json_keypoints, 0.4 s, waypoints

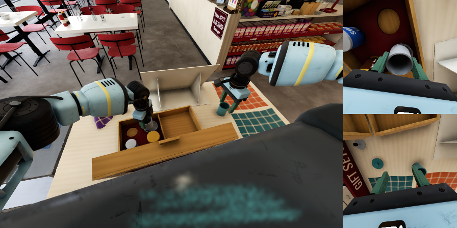R 410 -390 185, -1 1 -100, 100 1 -1, 63. L 508 -8 78, 1 0 -100, 83 -56 1, 60. Base. Head -17 52. Camera 105 -22 622, 59 -18 -78, -30 -96 0
{"right": {"points": [410.9, -391.4, 304.9, 368.4, -391.0, 185.2, 451.9, -390.0, 184.6]}, "left": {"points": [506.5, -7.8, 198.3, 540.8, -30.0, 78.6, 474.6, 14.5, 78.0]}, "base": [0.0, 0.0, 0.000], "head": [-0.301, 0.900]}

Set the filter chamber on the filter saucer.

{"right": {"points": [410.8, -391.4, 304.9, 368.4, -390.9, 185.2, 451.8, -389.9, 184.7]}, "left": {"points": [505.3, -22.8, 190.5, 535.7, -42.4, 70.9, 477.8, -3.4, 70.1]}, "base": [0.0, 0.1, 0.000], "head": [-0.302, 0.899]}
